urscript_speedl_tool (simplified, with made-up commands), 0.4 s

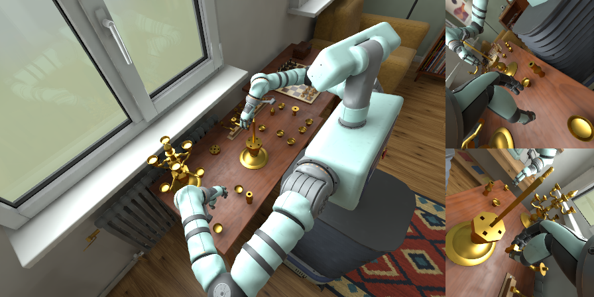R 32 743 700, -2 100 2, -71 0 -70, 7, tips 13 27 104, 20 47 105, 6 47 104. L -104 787 350, 0 100 0, -65 0 -76, 48, tips 12 -9 104, 20 -70 105, 6 -69 105. Base. Camera 909, -9 79 61, 99 11 0

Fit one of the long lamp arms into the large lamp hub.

right: speedl(in_tool([0.078, 0.072, 0.017, 0.00, -0.03, -0.01]), a=5)
right: rq_move(255)
right: set_thumb([0.000, 0.000, 0.000])
right: set_index([0.000, 0.000, 0.000])
right: set_middle([0.000, 0.000, 0.000])
left: speedl(in_tool([0.000, 0.000, 0.000, 0.00, 0.00, 0.00]), a=5)
left: rq_move(104)
left: set_thumb([0.000, 0.000, 0.000])
left: set_index([0.000, 0.000, 0.000])
left: set_middle([0.000, 0.000, 0.000])
set_base([0.000, 0.000, 0.000])
